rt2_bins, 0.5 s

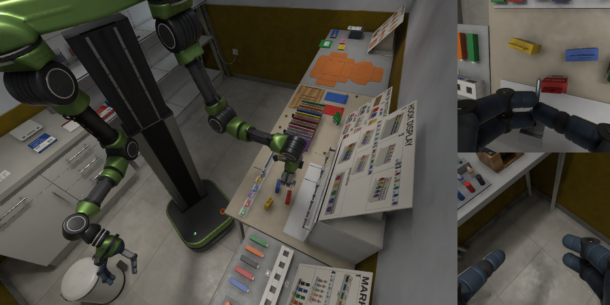R 430 -399 195, 60 -22 -77, -34 -94 1, 64, tips 0 -41 145, 12 40 146, -12 40 146. L 551 326 164, 14 -31 -94, -36 87 -34, 0, tips 0 7 127, 12 -5 130, -12 -5 130. Base. Camera 829 -101 996, -55 32 -77, 61 78 -12

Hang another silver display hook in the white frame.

0 128 128 128 128 128 128 125 128 128 128 128 128 128 128 128 128 179 137 134 128 129 128 254 128 126 126 128 130 127 128 130 127 128 128 128
